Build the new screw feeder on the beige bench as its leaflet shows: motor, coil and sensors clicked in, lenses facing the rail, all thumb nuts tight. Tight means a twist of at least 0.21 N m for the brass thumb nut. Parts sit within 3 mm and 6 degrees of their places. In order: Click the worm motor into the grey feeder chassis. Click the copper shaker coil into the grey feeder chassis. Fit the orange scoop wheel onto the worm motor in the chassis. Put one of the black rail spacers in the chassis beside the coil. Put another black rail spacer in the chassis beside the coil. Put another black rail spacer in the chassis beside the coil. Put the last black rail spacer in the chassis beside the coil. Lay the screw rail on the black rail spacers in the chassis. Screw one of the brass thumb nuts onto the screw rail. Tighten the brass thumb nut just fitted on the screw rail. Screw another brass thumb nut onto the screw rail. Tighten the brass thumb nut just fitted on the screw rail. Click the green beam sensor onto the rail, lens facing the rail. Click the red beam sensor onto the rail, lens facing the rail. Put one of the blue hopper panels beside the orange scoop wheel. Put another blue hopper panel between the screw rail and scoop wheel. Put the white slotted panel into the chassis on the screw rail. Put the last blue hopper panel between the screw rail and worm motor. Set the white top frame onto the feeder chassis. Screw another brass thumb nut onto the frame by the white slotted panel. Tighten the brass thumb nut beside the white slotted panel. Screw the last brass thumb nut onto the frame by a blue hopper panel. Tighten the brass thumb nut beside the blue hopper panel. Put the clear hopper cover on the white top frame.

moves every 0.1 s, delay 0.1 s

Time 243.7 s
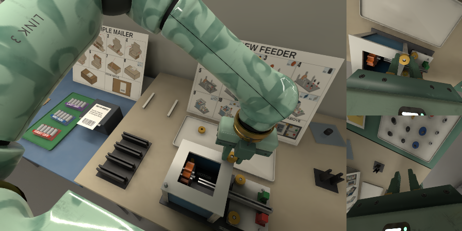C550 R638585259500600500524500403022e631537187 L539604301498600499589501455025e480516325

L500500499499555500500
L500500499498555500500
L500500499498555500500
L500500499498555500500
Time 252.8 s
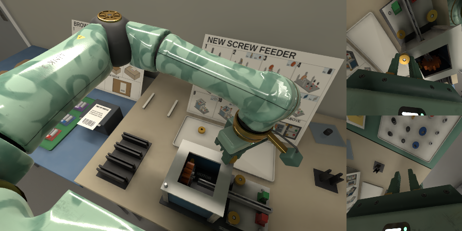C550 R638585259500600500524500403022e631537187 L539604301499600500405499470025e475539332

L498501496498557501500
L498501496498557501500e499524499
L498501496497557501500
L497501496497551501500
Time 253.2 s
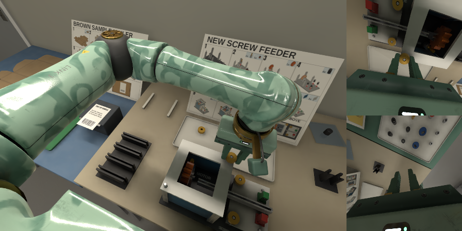C550 R638585259500600500524500403022e631537187 L540603301499600500418499557025e474549331

L497501496498543501500
L497501497498538501500
L497501497498536501500
L497501497498525501500
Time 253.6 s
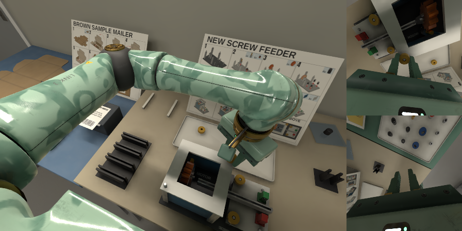C550 R638585259500600500524500403022e631537187 L540603301499600500456500590025e474553331

L497501497499512500500
hold
hold
L496501497499512501500
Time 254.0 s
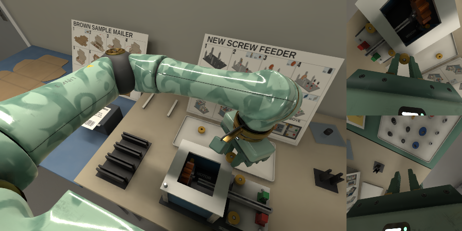C550 R638585259500600500524500403022e631537187 L540603301499600500471500596025e474555330

L496501497499521501500
L496501497499517501500
hold
L497501497499503501500
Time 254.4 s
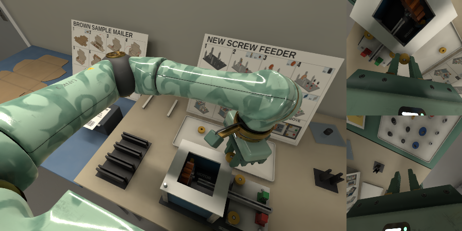C550 R638585259500600500524500403022e631537187 L540603301500600500489500599025e474557330

hold
L499499499500500500500
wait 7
L500499500500500500510
hold
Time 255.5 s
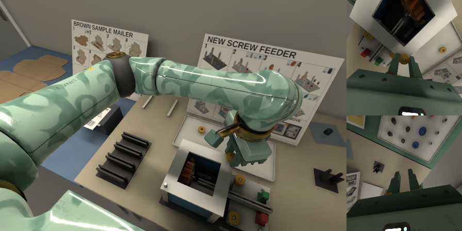C550 R638585259500600500524500403022e631537187 L540603301500600500489500599025e474557330

hold
L498495499499501501500
L497486497499502501500
L497479497
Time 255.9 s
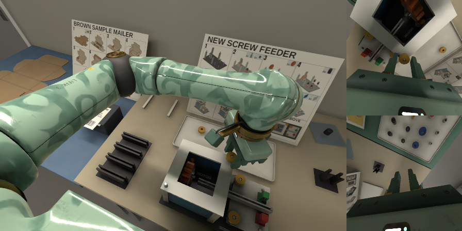C550 R638585259500600500524500403022e631537187 L540602301499600499489501599035e474555330

L499476499
L500481500
hold
hold
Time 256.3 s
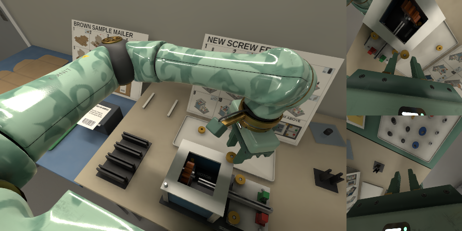C550 R638585259500600500524500403022e631537187 L539594301499600499490501600035e475549331

hold
hold
B499497505
B498490517
B497481533
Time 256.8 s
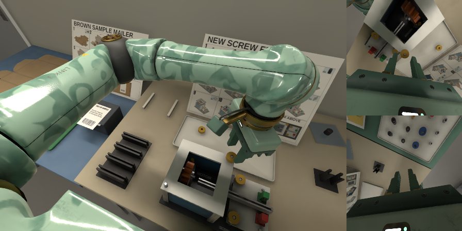C550 R638584259500600500524500403022e631537187 L539594301499600499490501600035e475549331

B496472548
B495465559
B494461567
B494460569
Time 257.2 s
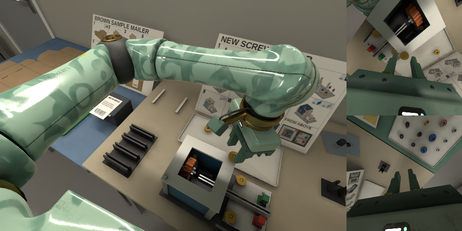C550 R638585259500600500524500403022e631537187 L539594301499600499490501600035e475549331

B495461567
B495465559
B496472547
B497481532
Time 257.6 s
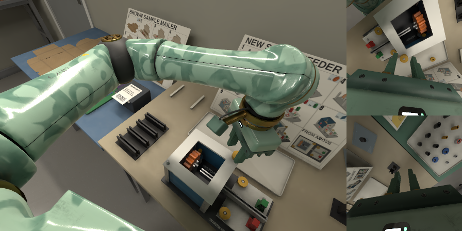C550 R638585259500600500524500403022e632537189 L539594301499600499490501600035e474549330

L498499500 B498491516
hold
hold
hold
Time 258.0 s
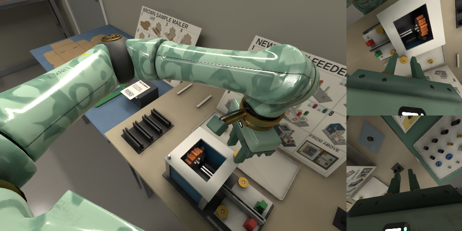C550 R638585259500600500524500403022e631537187 L539594301499600499490501600035e475549331

hold
hold
hold
L502503511500493500500
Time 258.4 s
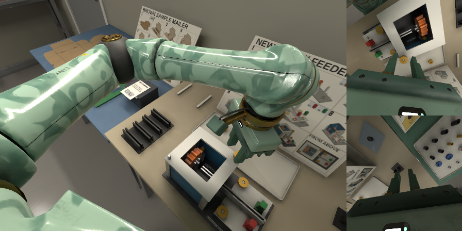C550 R638585259500600500524500403022e631537187 L539594301499600499490501600035e475549331

L505506523500485500503
L508510535500472500500
L510512542501461500500
L510512543501455500500
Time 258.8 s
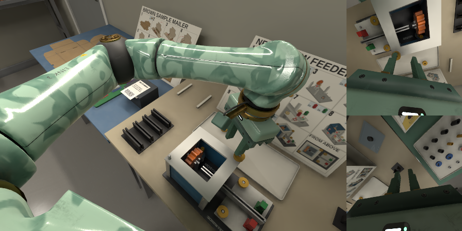C550 R638585259500600500524500403022e631537187 L542597311498600498462501593038e474549332

L509512542502453499503
L509513540502452499500
L509515539502452500500
L509520538501452500500
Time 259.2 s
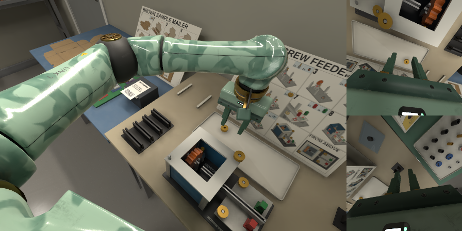C550 R638585259500600500524500403022e631537187 L547603328499600498412500548041e476548331

L509527536502453500500
L507537532502458499500
L505544525502467499500
L503541515501481500500
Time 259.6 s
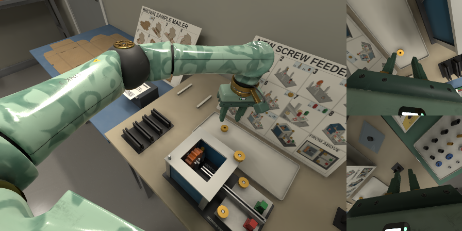C550 R638585259500600500524500403022e631537187 L551615343499600499401499487041e481554327

L501532506501493500500
L501517501
hold
L500500500
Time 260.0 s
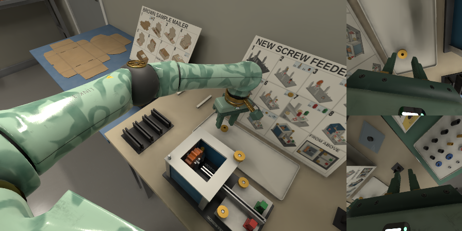C550 R638585259500600500524500403022e631537187 L551626346499600499403499476041e484559325

hold
hold
L502502499
L504505499
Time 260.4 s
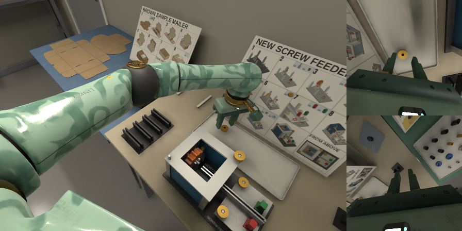C550 R638585259500600500524500403022e631537187 L552627346500600500403499476041e484559325

L503508499
L501510500
L500511500
L500509499
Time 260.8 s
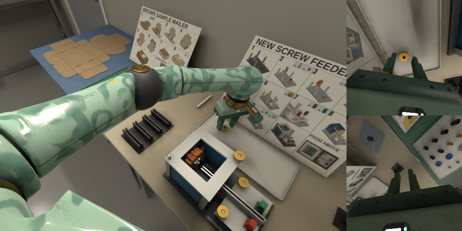C550 R638585259500600500524500403022e631537187 L553630346499600499403499476041e486561323

L499505499
L499502500
hold
L500499500500500500460
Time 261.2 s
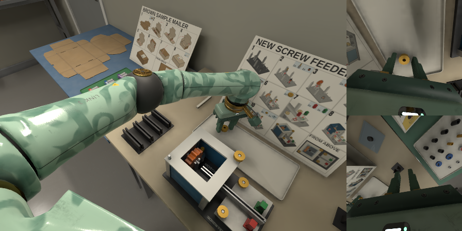C550 R638585259500600500524500403022e631537187 L553633345500600500403499477041e486562322

hold
hold
hold
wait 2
L499489499
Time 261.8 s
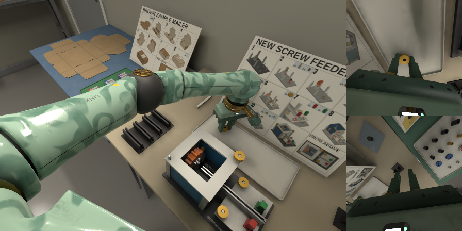C550 R638585259500600500524500403022e631537187 L553632345499600500403499477025e486562322

L498476498500498500500
L494461496500492500500
L490451491500484500500
L481449484500472500500e470465520
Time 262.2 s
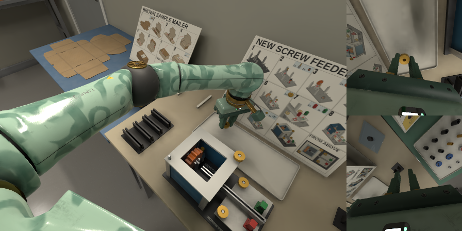C550 R638585259500600500524500403022e631537187 L551621344500600500405500469025e480555328

L472453477500462500500e465461520
L466464472499456500500e463463516
L465473470499453500500
L464481469499453500500
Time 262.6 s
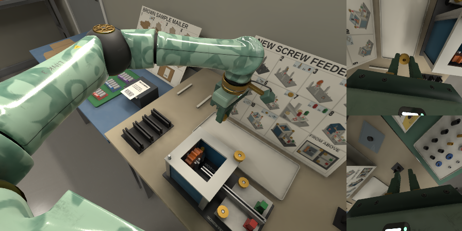C550 R638585259500600500524500403022e631537187 L539604335501600501435501424025e465540335

L464485469499453500500
L464487469498453500500
L463487469498453501500
L461487467499453501500
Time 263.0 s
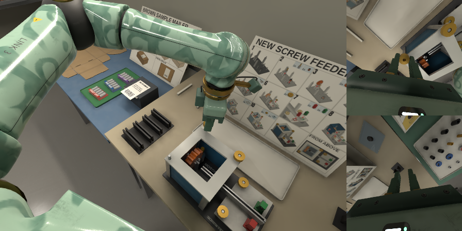C550 R638585259500600500524500403022e631537187 L524598323501600500496501400025e453528336

L459487465499454500500
L458491464499458500500
L459496466499464500500
L468505474499475501500
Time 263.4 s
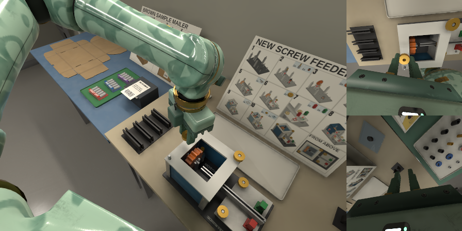C550 R638585259500600500524500403022e631537187 L507594309501600500555500417025e441517334

L481512484499487501500
L492510492
L497504497
hold
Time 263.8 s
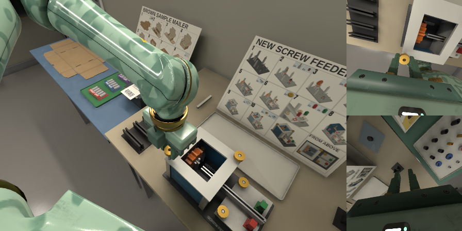C550 R638585259500600500524500403022e631537187 L499598303499600499569500428025e439517334

hold
L500500499
L500501498
L500507498
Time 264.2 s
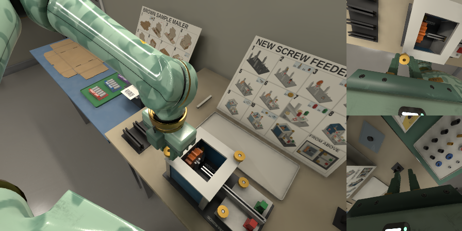C550 R638585259500600500524500403022e631537187 L499598303499600499569500428025e439517334

L499511499
L499509500
hold
hold
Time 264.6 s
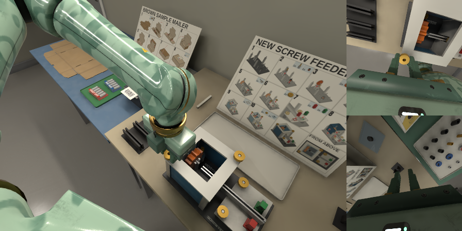C550 R638585259500600500524500403022e631537187 L499601303500600499569500427025e440520335

hold
L500503499
L500506499500503500500
L499505500500521500500
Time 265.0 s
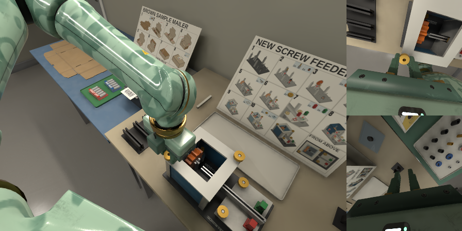C550 R638585259500600500524500403022e631537187 L499602302500600499569500427025e440520335

L499502499499541500500
L499502499500552500500
L499502499500554500500
L499502499499554500500
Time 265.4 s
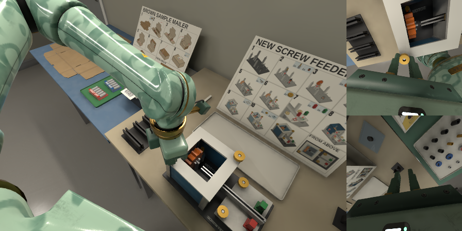C550 R638585259500600500524500403022e631537187 L499603303500600499518499402025e439524336

L499502499499554500500
L499502499500554500500
L498502499500555500500e497519501
L498502499499555500500
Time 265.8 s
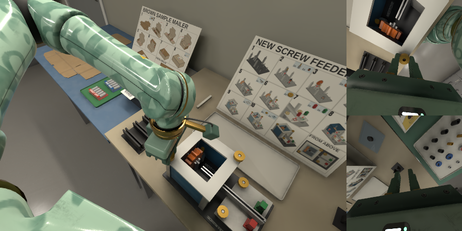C550 R638585259500600500524500403022e631537187 L499602303500600499436500423025e437531337

L498502499499554500500
L498502499500554501500
L498502499500554501500
L498502499499554500500
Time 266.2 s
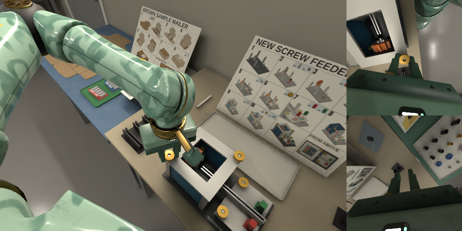C550 R638585259500600500524500403022e631537187 L499602303500600499401500489025e436537337

L498502499499554500500
L498502498500555500500
L498502498500555500500
L498502498499555501500
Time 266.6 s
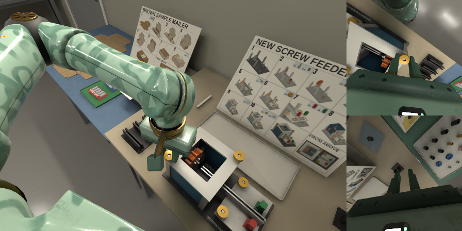C550 R638585259500600500524500403022e631537187 L499602303501600499422501562025e435542337

L498502498499554501500e499519499
L498502498500554500500
L498502498499554500500
L498502498499555500500
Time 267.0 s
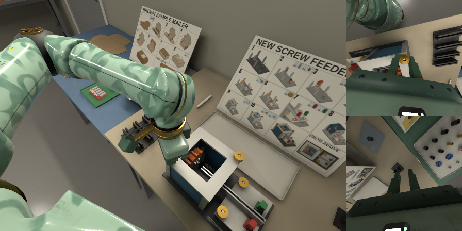C550 R638585259500600500524500403022e631537187 L500602303500600499487501599025e435549336

L498502498499555500500
L498502498499554501500
L498502498499551500500
L498502498499533500500
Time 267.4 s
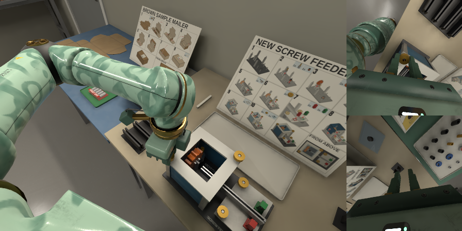C550 R638585259500600500524500403022e631537187 L500602303500600500552500585025e435553336

hold
L498502498499503501500
hold
hold
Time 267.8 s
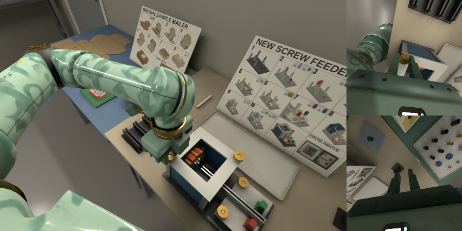C550 R638585259500600500524500403022e631537187 L500602303501600499568500573025e435555335

L499499500500500500500
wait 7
L500499500500500500510
hold
hold
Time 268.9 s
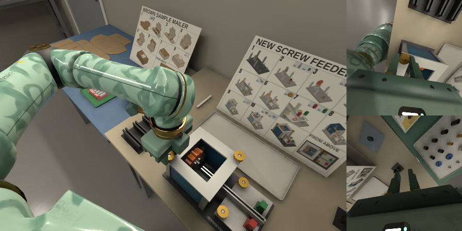C550 R638585259500600500524500403022e631537187 L500602303501600499568500573035e435555335

L499501499500486501500
L498502498500465501500
L498502498500451500500
L499501499500446500500
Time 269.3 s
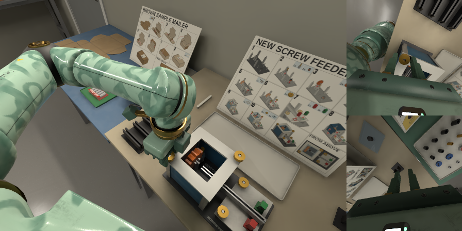C550 R638585259500600500524500403022e631537187 L499603303500600499550501587035e435553336

L500500500500446500500
L500499500500446500500
L500499500500446500500
L500499500500446500500e500489501
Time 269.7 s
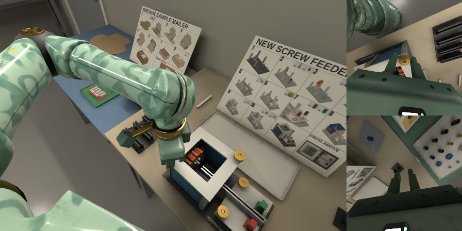C550 R638585259500600500524500403022e631537187 L499603302500600499475501597035e435547336

L500500500501446500500
L499500499501446500500
L500499499500446500500
L500499500500446500500
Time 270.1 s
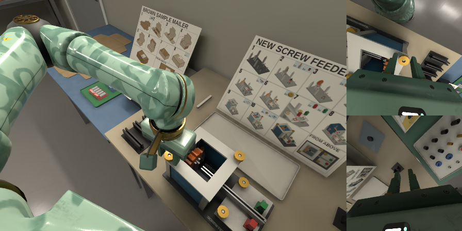C550 R638584259500600500524500403022e631537187 L499603302500600499414500551035e436541337

L500500500500445500500
L500500500500446500500
L500499500500446500500
L500499500500446500500
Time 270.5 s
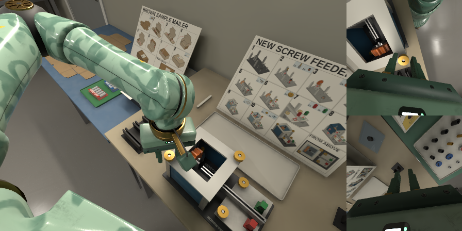C550 R638584259500600500524500403022e631537187 L499603302500600499406500465035e437534337

L500500500500446500500
L500500500500446500500
L499499500500446500500e504489498
L499499499500446500500
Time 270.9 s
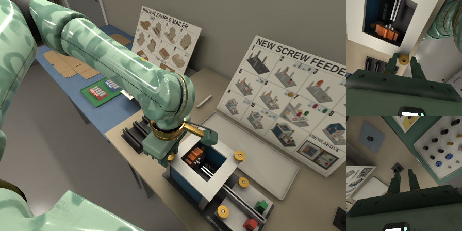C550 R638584259500600500524500403022e631537187 L499603302500600499449500414035e438529336

L500500499500446500500
L500500500500446500500
L500499500500446500500
L500499500500446500500
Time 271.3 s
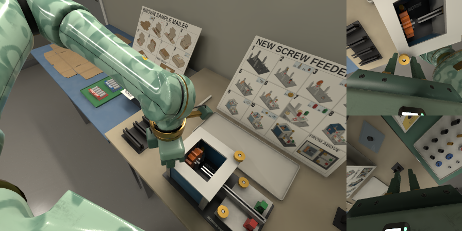C550 R638585259500600500524500403022e631537187 L499603302500600500535500406035e440523335

L500499500500459500500
L500500500499480500500
hold
L499500499500500500481
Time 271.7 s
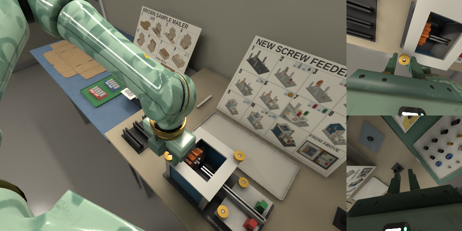C550 R638585259500600500524500403022e631537187 L499603303500600499574499432035e441520335

hold
hold
hold
hold
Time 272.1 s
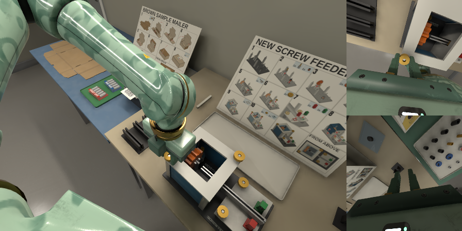C550 R638585259500600500524500403022e631537187 L499603302500600499573500432025e441520335

L500499500500514500500
L499500500500536500500
L499500500500551500500
L499500500500556500500e494517503
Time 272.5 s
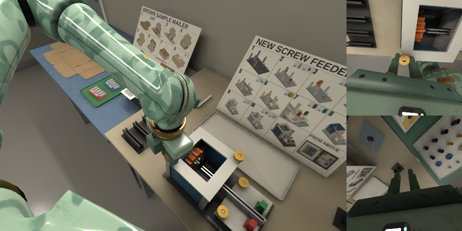C550 R638585259500600500524500403022e631537187 L499603302500600499538499408025e440523335

L499500499500556500500
L499500499500556500500
L499500499499556500500
L499500499499556500500
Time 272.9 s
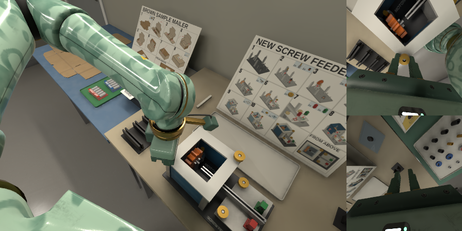C550 R638584259500600500524500403022e631537187 L499603302500600499469499405025e438527336

L499500499500556500500
L499500498499555500500
L499500498499556500500
L499500498500556500500
